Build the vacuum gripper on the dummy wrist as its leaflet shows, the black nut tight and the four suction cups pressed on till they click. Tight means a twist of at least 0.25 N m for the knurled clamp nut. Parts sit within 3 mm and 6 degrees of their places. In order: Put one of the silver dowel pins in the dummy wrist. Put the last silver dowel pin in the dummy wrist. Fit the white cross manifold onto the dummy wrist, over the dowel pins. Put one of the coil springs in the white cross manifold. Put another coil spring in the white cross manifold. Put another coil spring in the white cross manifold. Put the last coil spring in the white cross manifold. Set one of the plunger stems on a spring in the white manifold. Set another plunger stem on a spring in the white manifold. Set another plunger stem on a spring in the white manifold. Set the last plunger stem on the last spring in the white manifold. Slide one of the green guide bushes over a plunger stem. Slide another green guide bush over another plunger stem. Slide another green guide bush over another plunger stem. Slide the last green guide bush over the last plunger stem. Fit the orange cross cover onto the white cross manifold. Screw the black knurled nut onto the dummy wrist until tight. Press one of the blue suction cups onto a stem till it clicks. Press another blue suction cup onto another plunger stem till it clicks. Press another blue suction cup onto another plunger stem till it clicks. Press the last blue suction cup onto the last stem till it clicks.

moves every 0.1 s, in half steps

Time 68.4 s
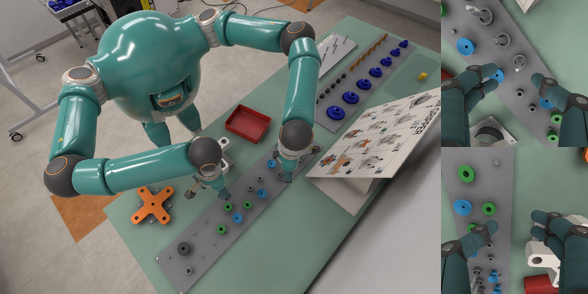C560 R486664302499600501423499563042t500470646i512529647m488529647e412610295 L541667324508599512505512401043t500530645i512470647m488471647e548601391

R467522401498488498500
R468522399498488500500
R467522401500488500500
R466522398498486500500
R467522401498486500500
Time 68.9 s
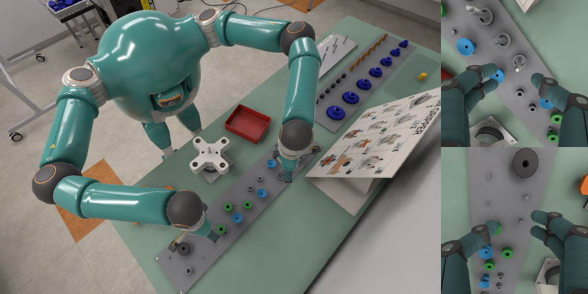C560 R477670275499600501416499554042t500470646i512529647m488529647e404614293 L541667324508599512505512401043t500530645i512470647m488471647e548601391

R467524403498488500500
R468526409498488500500
R473528419498488500500
R484524443498492500500
R490520468498496500500
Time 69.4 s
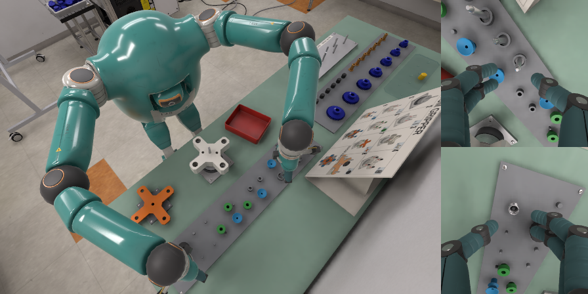C560 R469677253499600501411499545042t500470646i512529647m488529647e406618293 L541667324508599512505512401043t500530645i512470647m488471647e548601391

R496512487
R499504496500498500500
hold
R500500500
hold
hold
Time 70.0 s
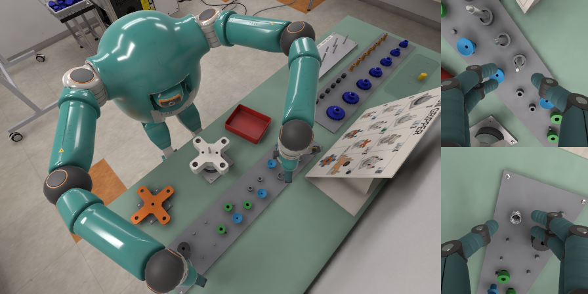C560 R469678251500600500410499544042t500470646i512529647m488529647e407619293 L541667324508599512505512401043t500530645i512470647m488471647e548601391

R500506500t500505500i500495500m500495500
R498514500
R498518500498500500500t500505500i500495500m500495500
R498518500t500505500i500495500m500495500
R500516500t500505500i500495500m500495500
